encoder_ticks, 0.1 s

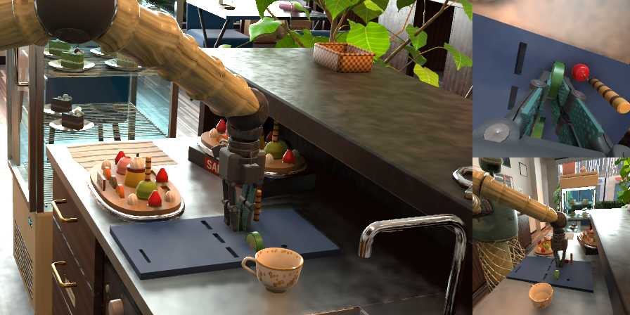R joints 116 37 44 95 -69 -60 -59, 801 -242 35, 0 0 -100, 97 22 0, 13. Torso joints 582. Base. Camera 466 -1686 657, 21 93 -31, 98 -19 8
3364,2465,2549,3123,1260,1363,1377,13,582,0,0,2048

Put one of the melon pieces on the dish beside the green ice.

3365,2465,2549,3123,1261,1362,1376,0,582,0,0,2048
